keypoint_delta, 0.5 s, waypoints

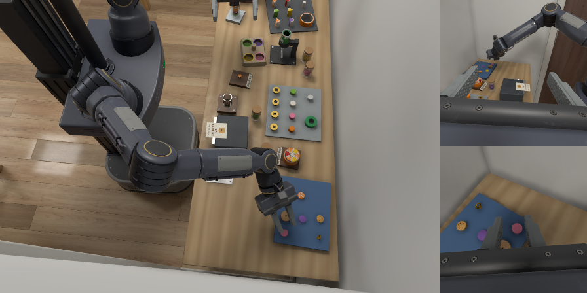R 180 948 137, 36 63 -69, -89 0 -46, 34. L 33 724 726, 0 7 -100, -100 2 0, 110. Base. Camera 1033, -2 92 38, 100 2 0

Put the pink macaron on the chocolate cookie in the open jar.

R500530491500499499501500499 L500500500500500500500500500
